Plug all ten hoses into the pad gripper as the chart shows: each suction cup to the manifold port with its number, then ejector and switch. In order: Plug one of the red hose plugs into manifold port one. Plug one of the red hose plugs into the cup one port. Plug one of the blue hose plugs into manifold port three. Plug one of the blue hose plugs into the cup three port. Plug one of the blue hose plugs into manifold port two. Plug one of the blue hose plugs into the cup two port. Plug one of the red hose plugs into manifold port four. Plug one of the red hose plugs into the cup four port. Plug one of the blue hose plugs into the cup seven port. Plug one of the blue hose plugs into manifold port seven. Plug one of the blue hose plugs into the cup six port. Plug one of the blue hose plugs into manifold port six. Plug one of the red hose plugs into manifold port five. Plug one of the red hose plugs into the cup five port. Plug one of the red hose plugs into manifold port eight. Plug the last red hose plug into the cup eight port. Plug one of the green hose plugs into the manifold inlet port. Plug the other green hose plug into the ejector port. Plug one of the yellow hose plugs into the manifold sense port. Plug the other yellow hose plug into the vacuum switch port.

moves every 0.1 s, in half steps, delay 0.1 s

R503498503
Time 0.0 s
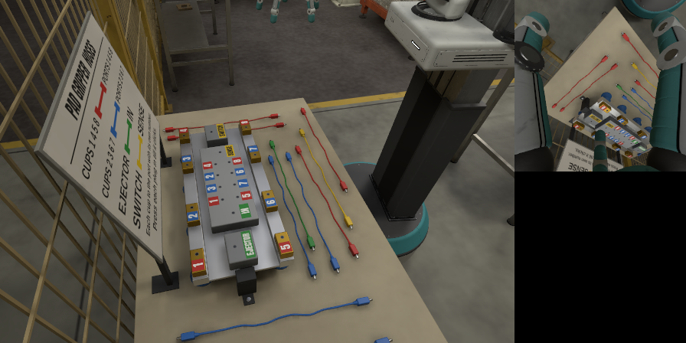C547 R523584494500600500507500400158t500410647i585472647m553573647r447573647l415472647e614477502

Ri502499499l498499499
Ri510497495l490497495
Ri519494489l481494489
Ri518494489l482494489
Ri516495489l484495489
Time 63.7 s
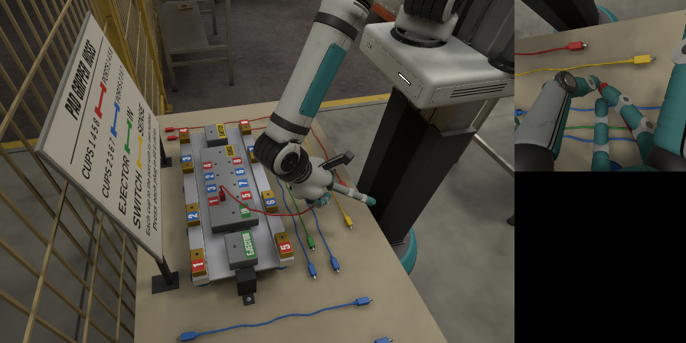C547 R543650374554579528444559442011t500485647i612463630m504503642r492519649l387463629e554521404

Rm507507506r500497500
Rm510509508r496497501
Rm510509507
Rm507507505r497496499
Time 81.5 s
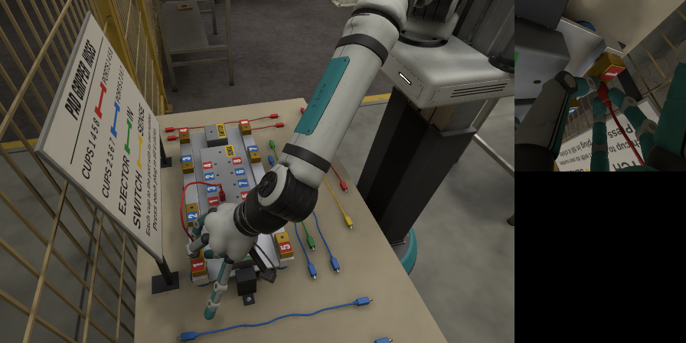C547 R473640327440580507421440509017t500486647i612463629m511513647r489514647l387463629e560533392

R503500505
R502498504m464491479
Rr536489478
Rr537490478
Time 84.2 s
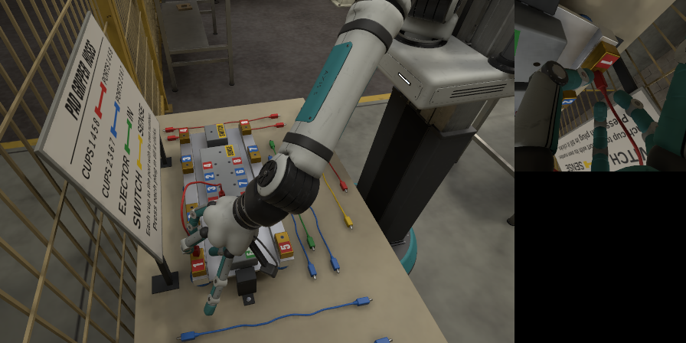C547 R474633327442581508420441509035t500474647i612463629m515521647r485521646l388464630e560529393

R524434502
R527432501
R528434500
R520452501
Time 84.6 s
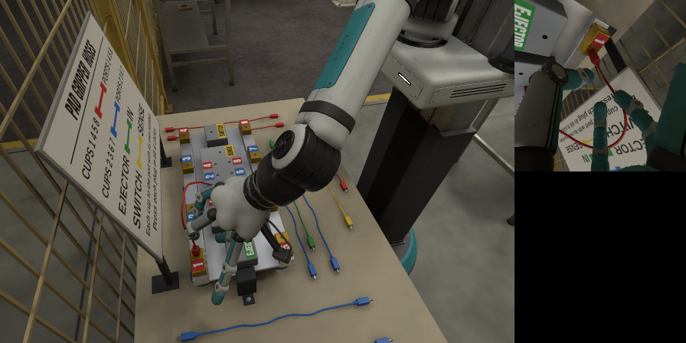C547 R479620327441581507420441509035t500474647i612463629m515521647r485521646l388464630e564520396

R509478502
hold
hold
R506498515503498497500
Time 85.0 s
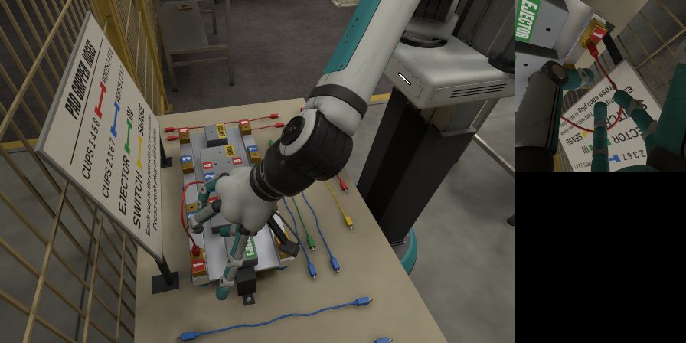C547 R481616326442581508420441509035t500474647i612463629m515521647r485521646l388464630e566516397

R513496531503496493500
R523496555506492487500
R529498575511488480500
R535498593513486477500
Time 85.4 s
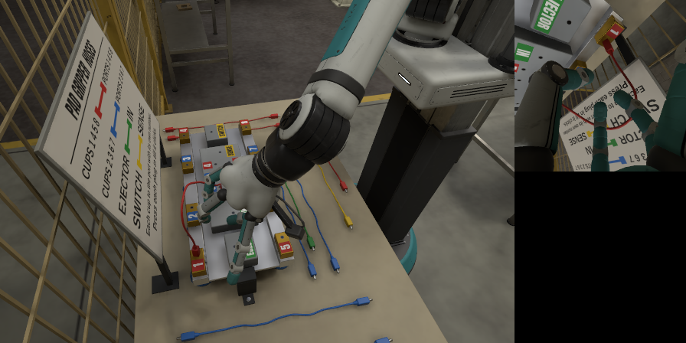C547 R484616334447584508415447503035t500474647i612463629m515521647r485521646l388464630e567511401

R539498601513486474500
R541498605511486473500
R541500605509486474500
R541504605506486474500
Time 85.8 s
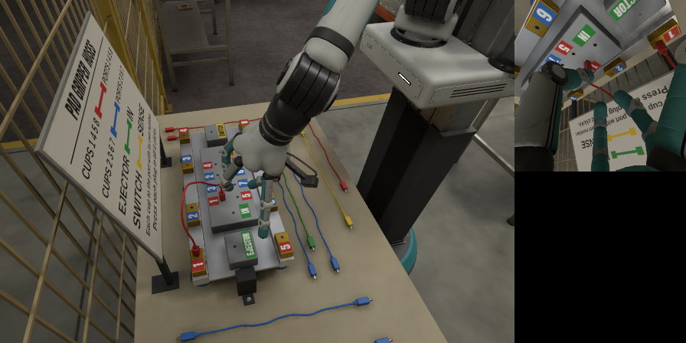C547 R493616355462592510408463489035t500474647i612463629m515521647r485521646l388464630e569500412

R541508602505488475500
R539520598505488475500
R537534594503490474500
R534548592503492474500
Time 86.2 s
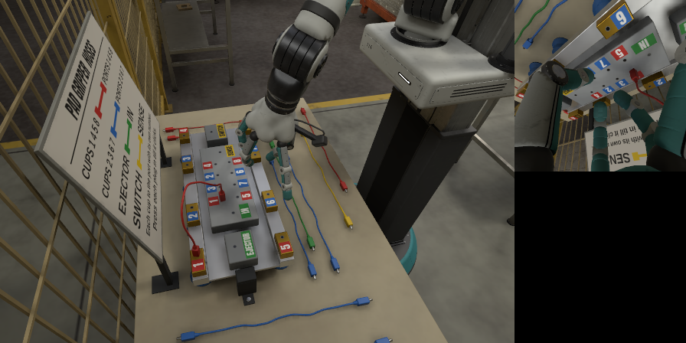C547 R502620376478597510404481479035t500474647i612463629m515521647r485521646l388464630e570492423

R533556589503492474500
R533562586500494474500
R533562586497496475500
R532560588496496476500
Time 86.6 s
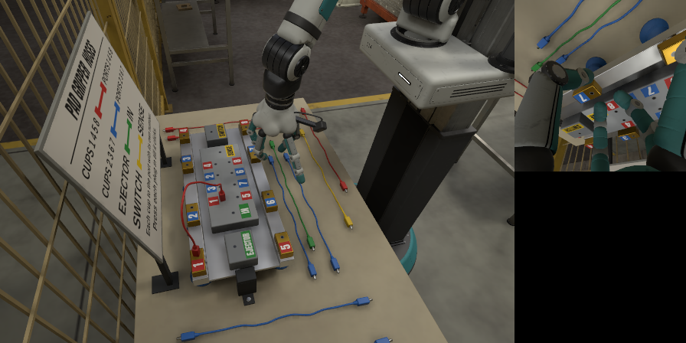C547 R510632394496599509403499474035t500474647i612463629m515521647r485521646l388464630e566492428

R533560589496498476500
R533562586496502479500
R533564581495504481500
R525560567497506485500
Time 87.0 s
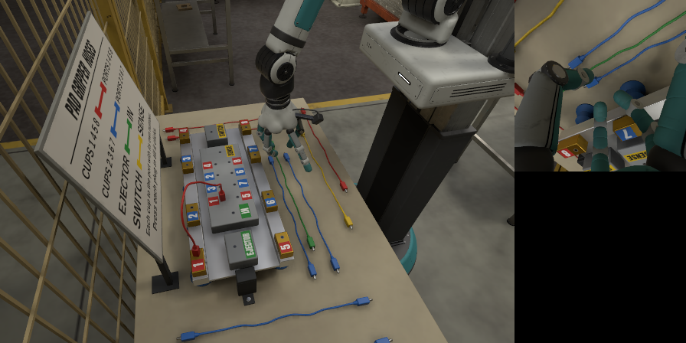C547 R517646412513599506404514474035t500474647i612463629m515521647r485521646l388464630e557496432

R520556552499506489500
R512542530
R507528513501502498500
R503512505
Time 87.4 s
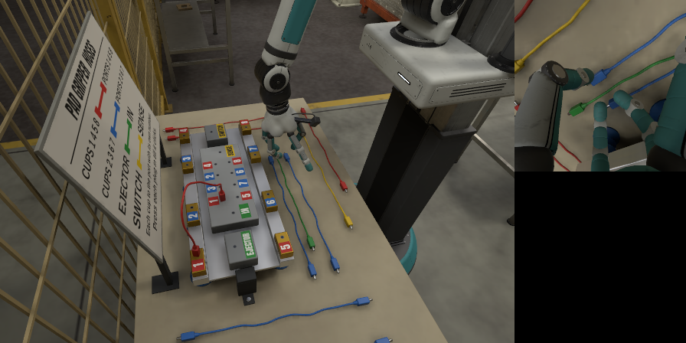C547 R521657421520598504405520477035t500474647i612463629m515521647r485521646l388464630e548502435

hold
hold
R505512504500496500500
R509526505500494500500
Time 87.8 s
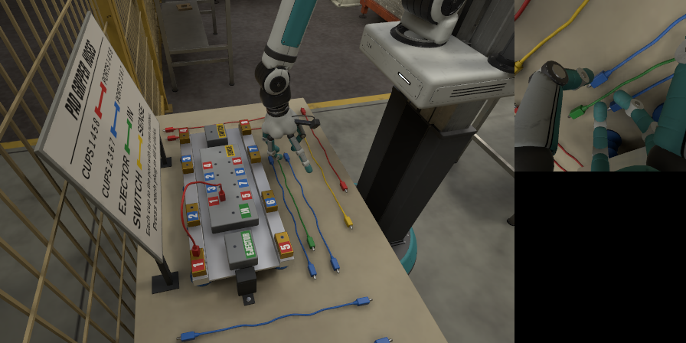C547 R521658421520598505405520477035t500474647i612463629m515521647r485521646l388464630e547503435

R509530505500494500500
R507524503500498500500
R506516502
R506512505r500501501
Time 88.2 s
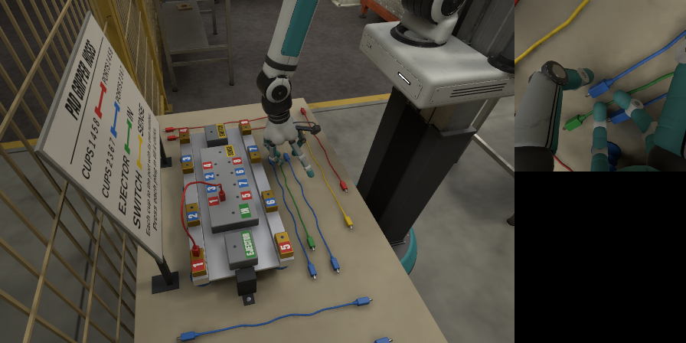C547 R522663421520598505406520474034t500474647i612463629m515520646r485520646l388464630e544507433

Rt500504500m498499501r502499501l499500499
Rt500505500m498498501r502499501
Rt500505500m497498501r503499501
Rt500505500m500502501r503498501
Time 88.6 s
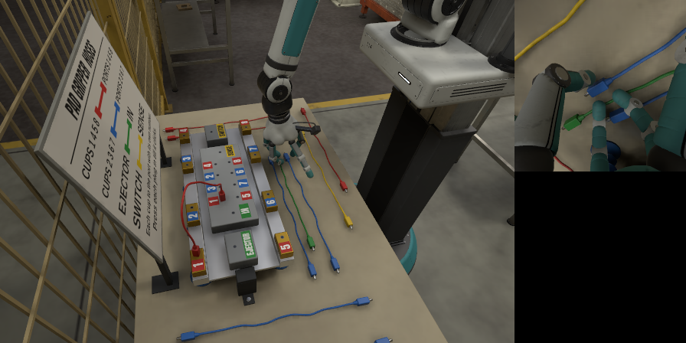C547 R522664421518598505405519474029t500478647i612463629m515518646r485518646l389464631e544507433

Rt500505500r504498501l498499498
Rt500505500r501502500
Rt500505500
R510510503t500505500
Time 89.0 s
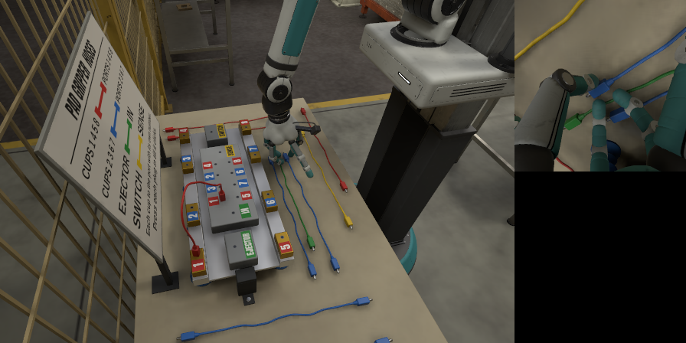C547 R522664422518598505405519474025t500484647i612463629m516518646r486517646l388464630e544507433

Rt500505500
Rt500506500r501502501
Rt500506500m500502501r501503501
hold
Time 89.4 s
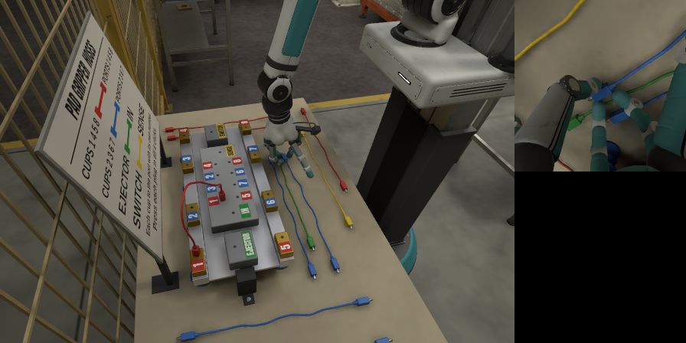C547 R522664421518598505405519474022t500490647i612463629m515518646r485517646l388464630e544507433

Rt500504497i499501501m497499499r503499499
Rt500507495i495502504m495495498r505496498l503501502
Rt500510493i494502505m494493497r507493497l506502505
Ri494502505r507494497l508503507
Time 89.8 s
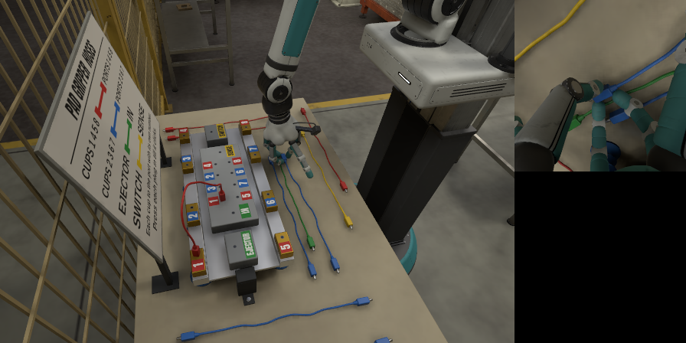C547 R522664421518598505405519474020t500493646i610464632m515518645r485517645l390464632e544507433

Ri494502505l506502505
Ri494502505l503501502
Ri494502504l503501502
Ri494502504
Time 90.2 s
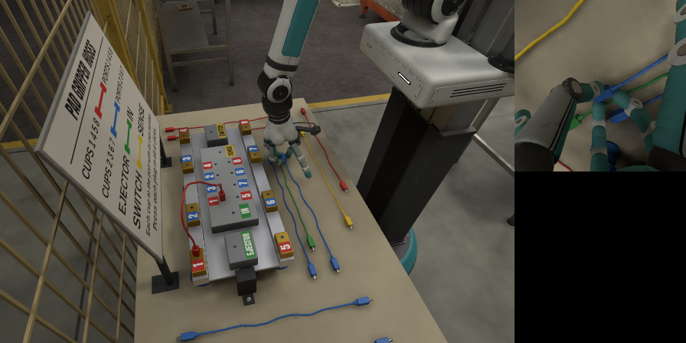C547 R522664421518598505405519474019t500494645i603467637m515518645r485517646l399467639e544507433

Ri494502504l503501502
Ri493502504l504501502
Ri493502504
Ri494502503l503501502
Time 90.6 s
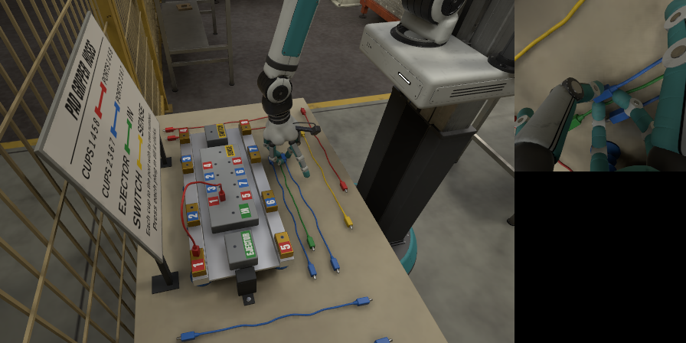C547 R522664421518598505405519474019t500494645i595469642m515518645r485517646l403468641e544507433

Ri495502502l504501502
hold
hold
Rl503501501
hold
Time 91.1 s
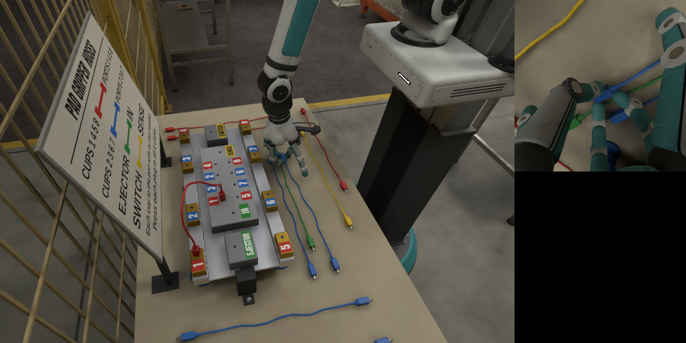C547 R522664421518598505405519474019t500494645i589471645m515518645r485517646l409470644e544507433

Rl503501501
hold
R511506506
R511498506
R512488510501506496500
R511476514501514498500
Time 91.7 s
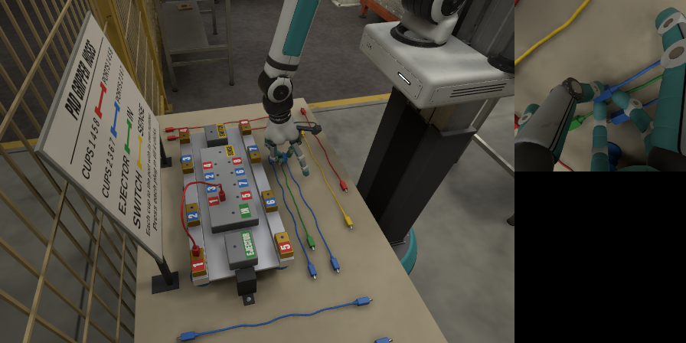C547 R523663422519598505405520474018t500494645i589471645m513519646r488517645l411471645e544507433

R513472519499522502500t500505497m497495498r502496499
R516476521499528502500
R518488522500532500500
R516504521501532498500
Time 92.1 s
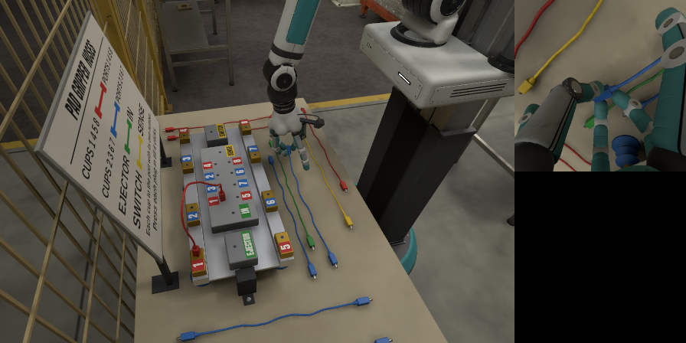C547 R526659425519598502402520491017t500494645i589471645m513519646r489517646l411471645e547502437

R513518519500528497500
R510524513500520497500
R507522511500512500500
R503516505
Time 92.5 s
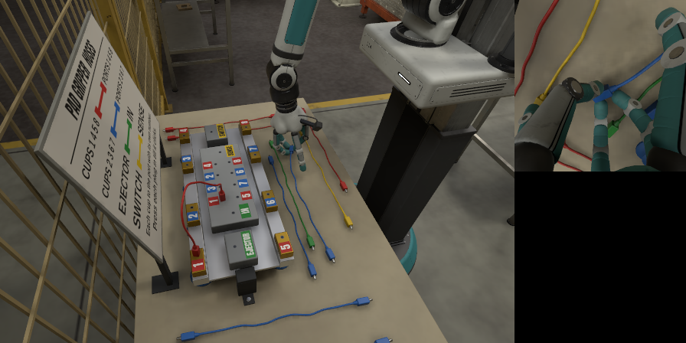C547 R528662428521598498403521509018t500493645i589471645m513519646r489517646l411471645e545504439

R503508503
R502504501500500500500
Rt500507496m497495498r502495497
Rt500509495m496495498r503495497
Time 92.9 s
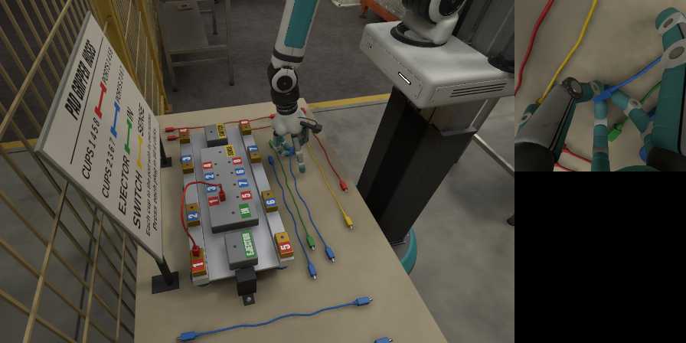C547 R528664428521598498403521511017t500493646i589471645m513518646r489517646l410471645e544505439

Rm496494498r503495497
Rt500505498m498497499r501497499
R504506501t500499500m500501500r500500501
R504506501498500499500r500501500
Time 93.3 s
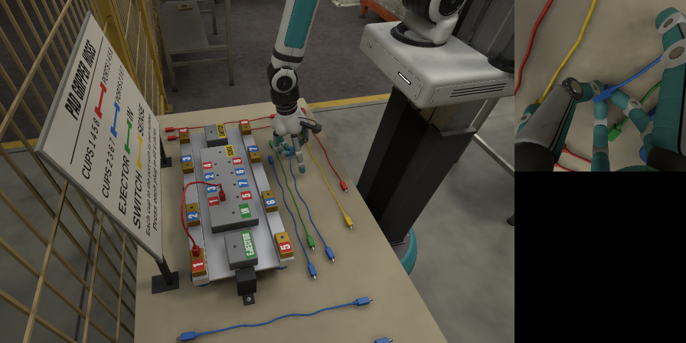C547 R528664428520598498403521511017t500492646i589471645m513518645r489517645l410471645e544505439

Rt500500499m501501500r499501500
Rt500500499m502502501r499502500
Rt500499499i502499499m502503501r498503501l499500500
Rt500494499i504499498m505507501r496507501l496499498
R503498503t500485500i514496493m509511502r492511502l490497494
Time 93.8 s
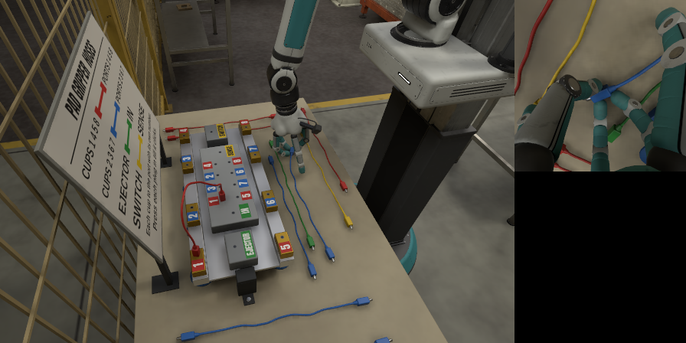C547 R528664428521598498403521511019t500490646i589471645m512518644r488516645l409470644e543505439

R500488503t500484501i516495491m510513503r490513503l486496491
R496472502t500490501i513496492m510512503r491512503l485495490
R493458502i510496492m504506501r496505501
R490450502i508497493m499498500r501498500l493497494
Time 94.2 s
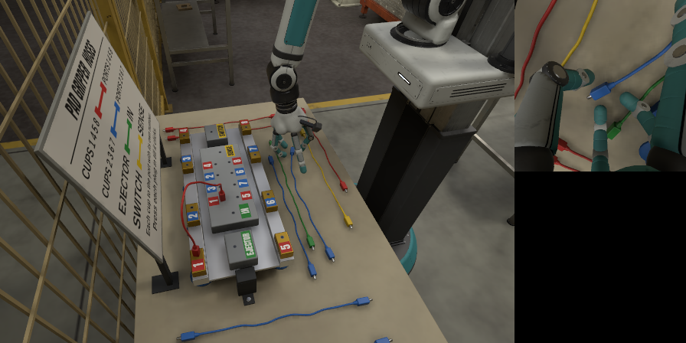C547 R528662428521598498403521511048t500474646i604466636m521529647r480528647l396466636e545503440

R492458504m496495500r503495500l495498496
R497478503m496494500r504495500
Rm497496500r503496500
Rm497497500r503496500l499500499
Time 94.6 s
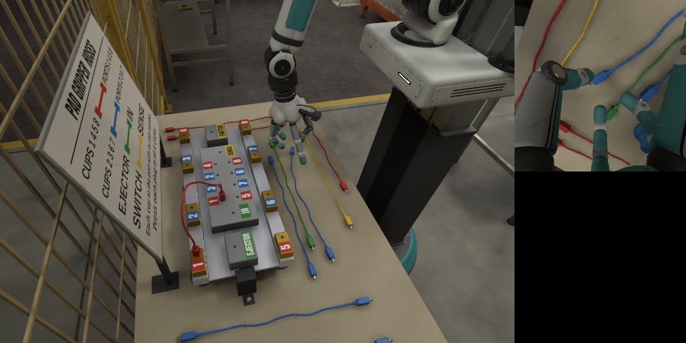C547 R526654428521598498403521510045t500474647i612464630m520527647r481526647l388463630e550498442

Rm498497500
R500498503500498500500m498497500r502497500
R500498503501494498500m498497500
R502498501503486497500
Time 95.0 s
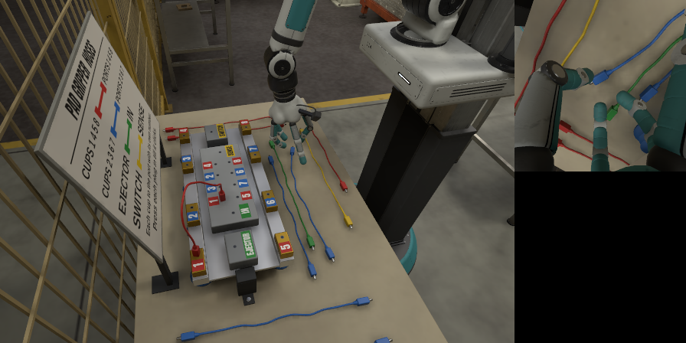C547 R526654428521598498403521510039t500474647i612464630m517523647r484522647l389464631e550498442

R502498501502478494500
R502496501503470493500
R502496501505466491500
R503496500505464491500
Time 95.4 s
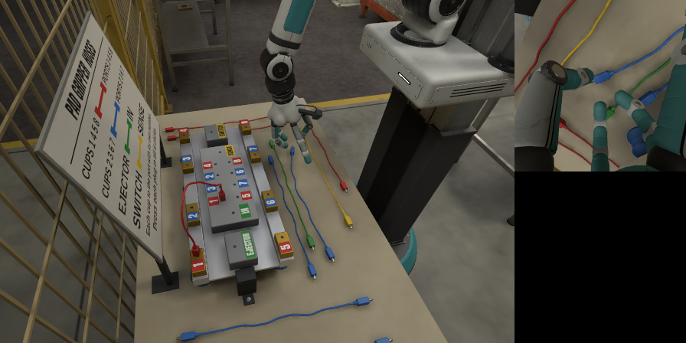C547 R527653429525597503403525496036t500474647i612464630m516522647r485521647l389464631e549499440

R503496500505464491500
R503496500506464492500
R502496501508464491500
R503496503508464491500
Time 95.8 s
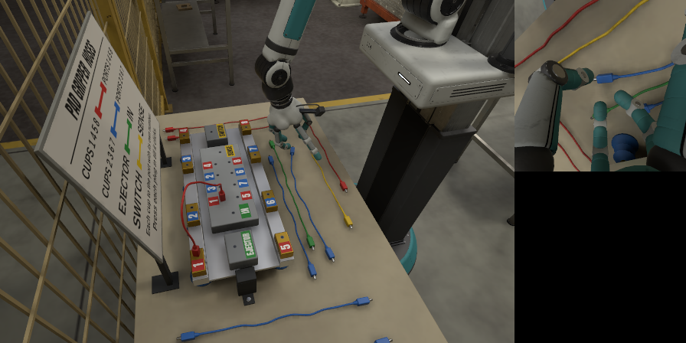C547 R527653428529595514410532472036t500474647i612464630m516521647r485521647l389464631e549501436

R502496501509466489500
R503496500509466489500
R503496500510466490500
R504498501510464490500
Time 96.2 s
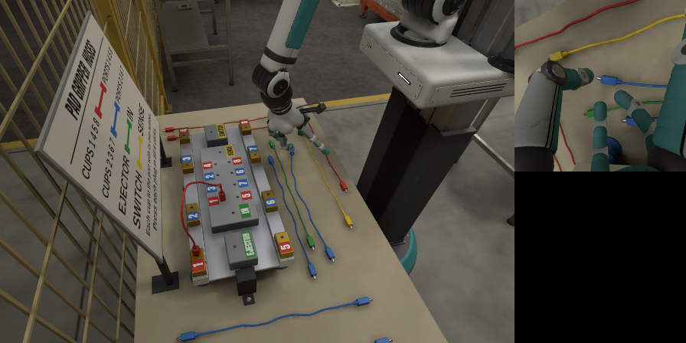C547 R527652429531591528423541452036t500474647i612464630m516521647r485521647l389464631e548504431

R503498500510464490500
R503496500512466489500
R504496501512468489500
R504498501513468490500
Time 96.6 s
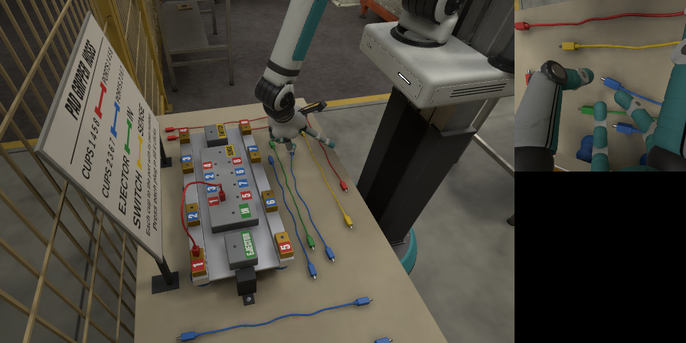C547 R527652429529586543441551437036t500474647i612464630m516521647r485521647l389464631e549506426

R504498501513466490500
R504498501514466489500
R503496500514468489500
R504498501516468490500
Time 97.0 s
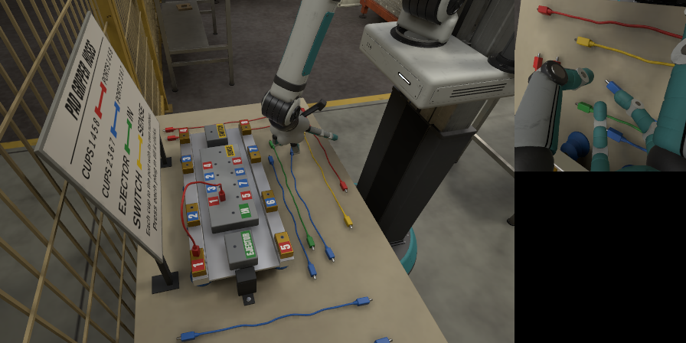C547 R528651429523579557462561431036t500474647i612464630m516521647r485521647l389464631e550510419

R504500501516468490500
R504506501515472491500
R504514501511478493500
R503520503507486495500
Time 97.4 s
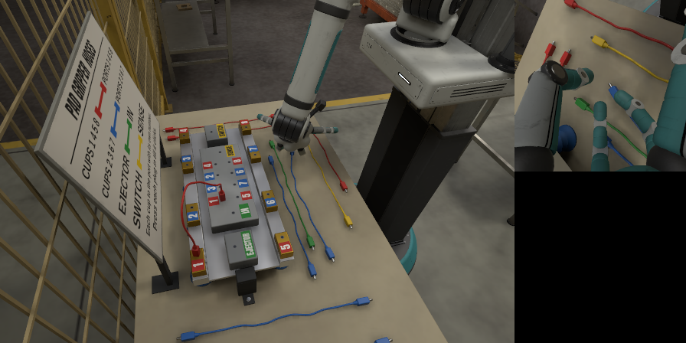C547 R528651429514570570483571432036t500474647i612464630m516521647r485521647l389464631e551514413

R503520503504494498500
R502516501501498498500
R502506501500498500500
hold
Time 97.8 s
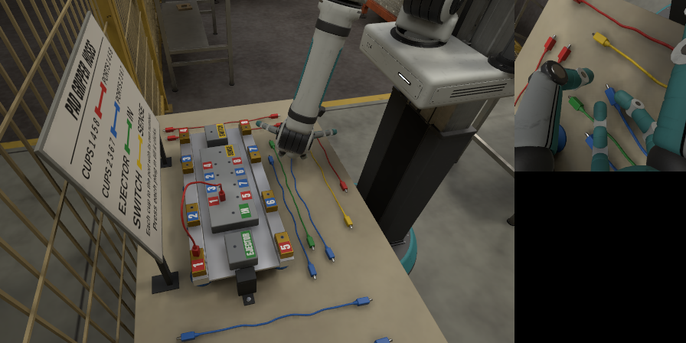C547 R528655429512567573490574434036t500474647i612464630m516521647r485521647l389464631e550519409

hold
hold
R499510504
R498520506500502500500
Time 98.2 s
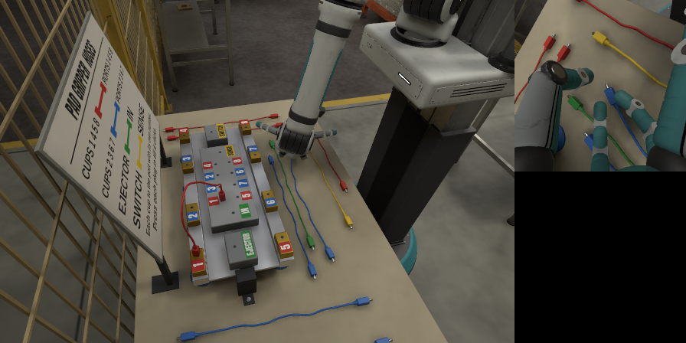C547 R528656429511567573490574434036t500474647i612464630m516521647r485521647l389464631e550519409

R501526506
R500524503
R502516501
R502508501t500502500m499498500r502498500
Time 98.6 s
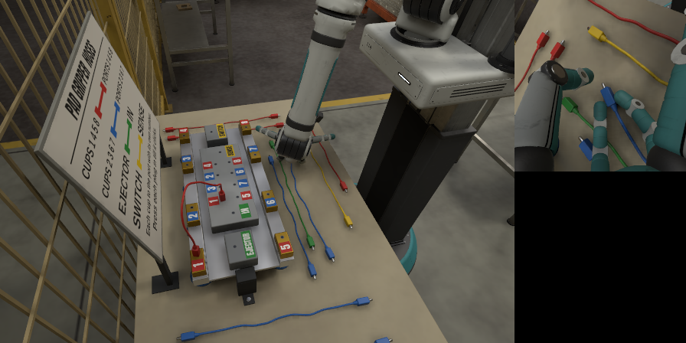C547 R528661429512567573490574434036t500474647i612464630m516521647r485521647l389464631e548524408

R502508501t500505500m497497500r504496500
R502508501t500505500m496498500
R502506501t500505500m496498501r504497500
Rt500505500m499503501r501502500
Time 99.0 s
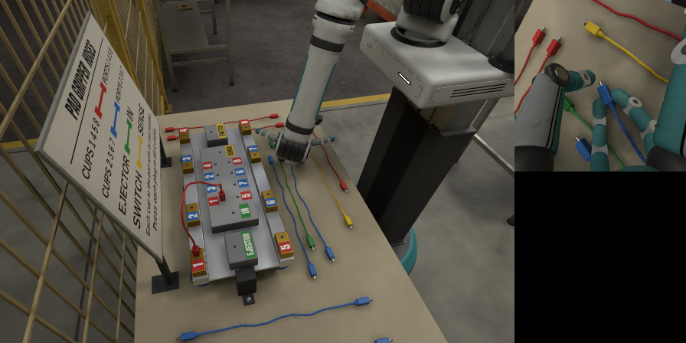C547 R528662429512567573489574434026t500478647i612464630m514515646r487515646l389464631e548525408

Rt500505500
Rt500505500
Rt500505500
Rt500505500
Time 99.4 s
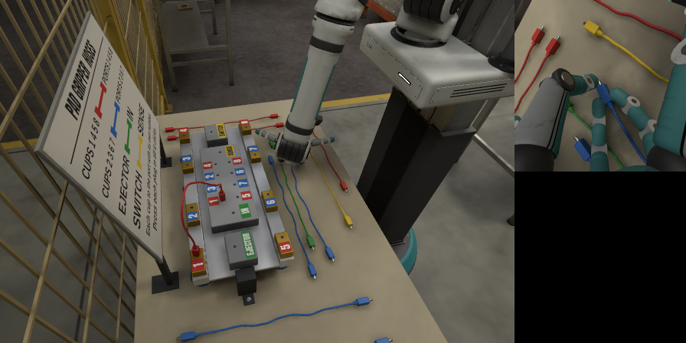C547 R528662429512567573490574434020t500484647i612464630m514514646r487514646l389464631e548525407

Rt500505500
Rt500505500
Rt500505500
Rt500505500
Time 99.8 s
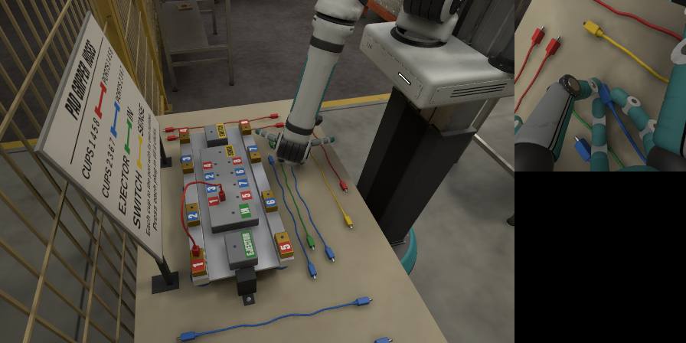C547 R528662429512567573489574434016t500490647i612464630m514514646r487514646l389464631e548525407

Rt500501499m498502500r501501500
Rt500502498m497500500r502500500
Rt500499499m496500500r503499500
Rt500495500m495499500
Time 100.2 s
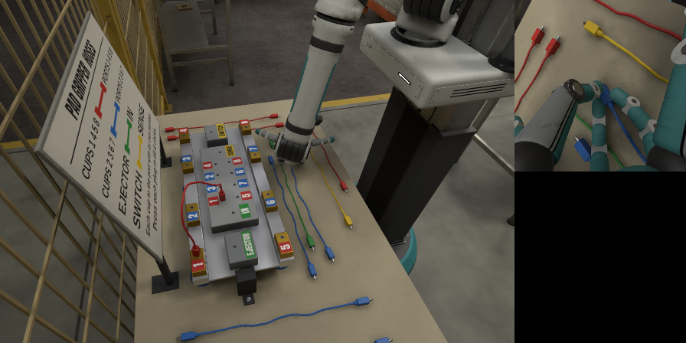C547 R528662429512567573489574433013t500494646i612464630m514514646r487514646l389464631e548525407

R502500504t500492501m495499500r504498500
R502498504t500493501m495499500r504499500
R502494504m494499500r505499500
R502488504m493499500r506499500
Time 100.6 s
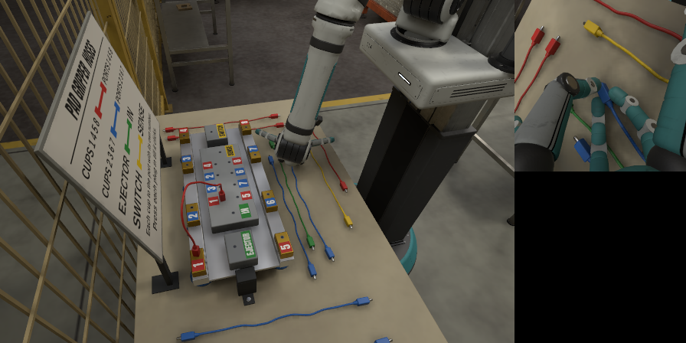C547 R528662429512567573489574434016t500487646i612464630m513513647r487513647l389464631e548525407

R502476501m493498499r507498499
R502464501m492498498r508498498
R502454501m492498497r509498497
R502452504m491498497r509498497
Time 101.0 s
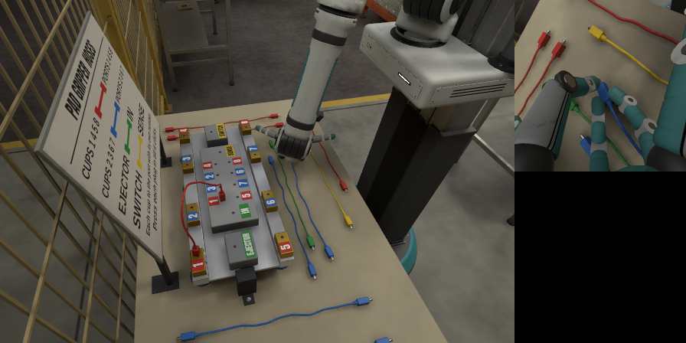C547 R528658429511567573489574434017t500486647i612464630m512512648r487513649l389464631e549521409

R502468504r510497496
R502488501m490498496r511497496
Rm489498496r512497495
Rm489498495
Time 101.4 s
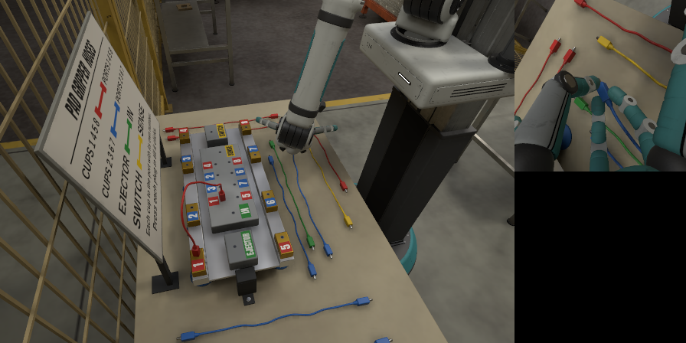C547 R528652429512567573489574434016t500486647i612464630m512512648r488512648l389464631e551516411

R500498503m488498495r513497494
hold
Rm487498495r514498494
Rm486498495
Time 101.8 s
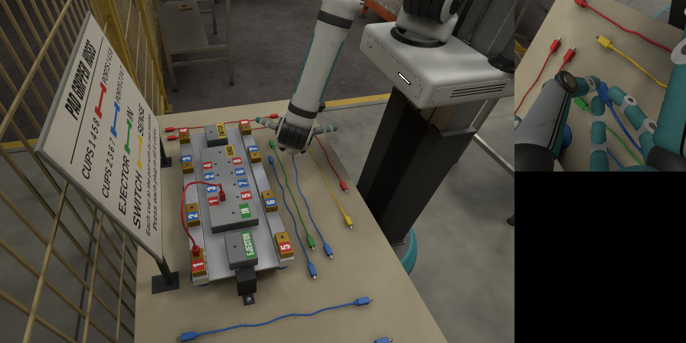C547 R528652429512567573490574434016t500486647i612464630m512512647r488512647l389464631e551516411

R502496501r515498494
R504488501497500500500m485498494
R508476499493498499500r516498494
R511462496486496499500m484498494r517498494
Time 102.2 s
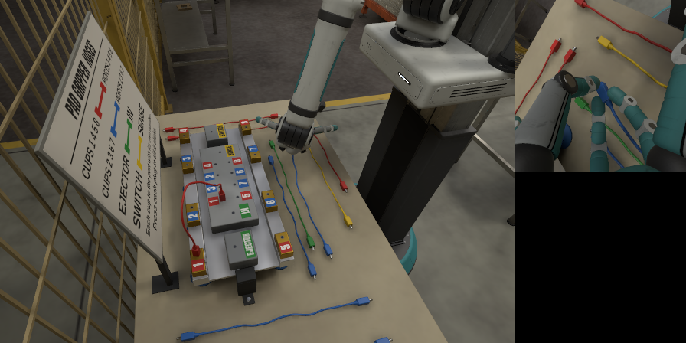C547 R528651429512568573489574433016t500486647i612464630m512512647r488512647l389464631e552515411

R513452493480494496500r517498493
R515448494473492496500m483498494r518498493
R514448496468490495500m483498493
R511448496465490495500m482498493r519498493
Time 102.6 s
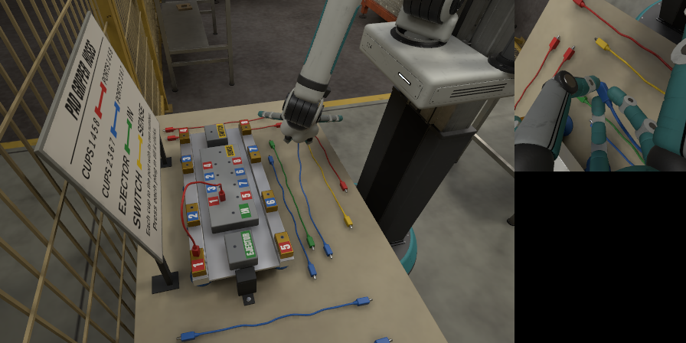C547 R530642427510577563494564423016t500486647i612464630m512512647r488512647l389464631e559502418

R512450494464490494500
R514452496464490494500m481498493r520498492
R514452496464490494500
R513452497464490494500m480498492r521497492
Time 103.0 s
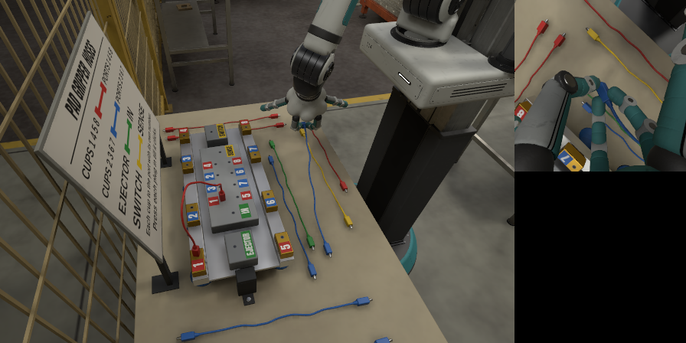C547 R533632425509591541503541409016t500486647i612464630m512512647r488512647l389464631e569488431

R513452497465490495500m479498492r521497491
R513452497467490494500r522497491
R512452494465490492500m478497491
R511454496464490494500r523497490
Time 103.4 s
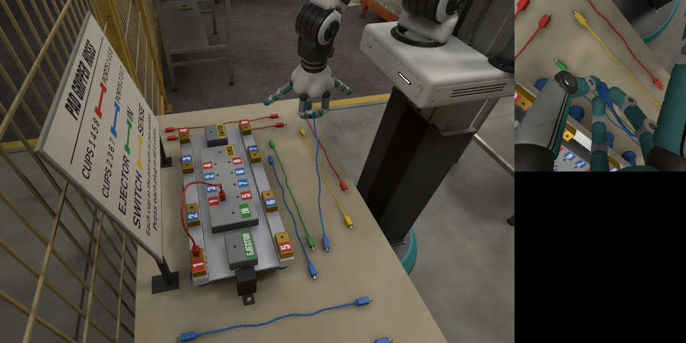C547 R535622423510598518511517402016t500486647i612464630m512512647r489512647l389464631e581479444

R513454497465490495500m477497490
R513454497465490495500r524496490
R513454497464490494500m476497490
R511454496464490494500r525496489
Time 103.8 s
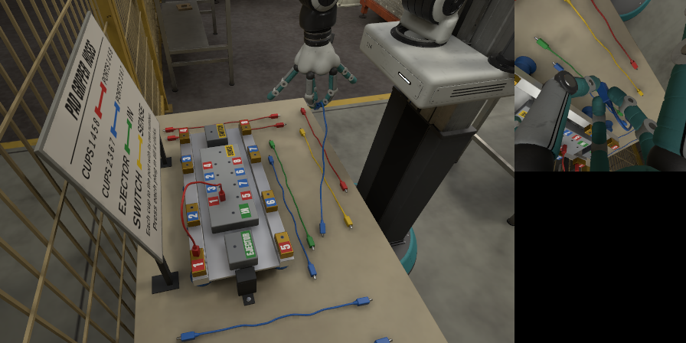C547 R538613421513599493518490402016t500486647i612464630m512512647r489512647l389464631e592475454

R511454496464490494500m475497489
R511454496464488494500r525496488
R511456496465488495500m474496488r526496488
R509458492467490494500
